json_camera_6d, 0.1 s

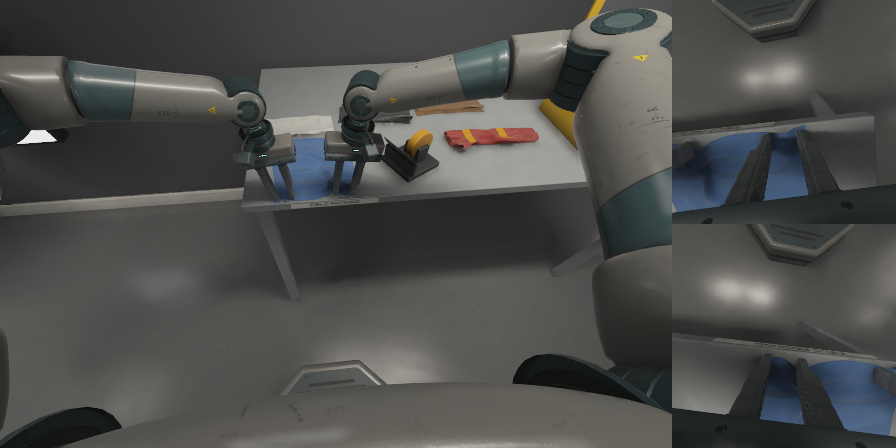R 22 -92 700, -12 58 80, -99 1 -16, 34. L -139 -80 691, 12 56 82, -99 15 5, 34. Base. Head -6 54. Camera 1384, 0 -58 -82
{"right": {"position": [0.022, -0.092, 0.700], "rotation": [0.098, 0.813, -0.574, -0.988, 0.009, -0.156], "gripper": 0.034}, "left": {"position": [-0.139, -0.080, 0.691], "rotation": [0.096, 0.813, -0.574, -0.987, 0.150, 0.048], "gripper": 0.034}, "base": [0.000, 0.000, 0.000], "head": [-0.099, 0.949]}

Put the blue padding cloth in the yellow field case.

{"right": {"position": [0.030, -0.092, 0.701], "rotation": [0.097, 0.811, -0.577, -0.988, 0.007, -0.157], "gripper": 0.043}, "left": {"position": [-0.147, -0.078, 0.692], "rotation": [0.096, 0.812, -0.575, -0.987, 0.150, 0.048], "gripper": 0.043}, "base": [0.000, 0.000, 0.000], "head": [-0.099, 0.949]}
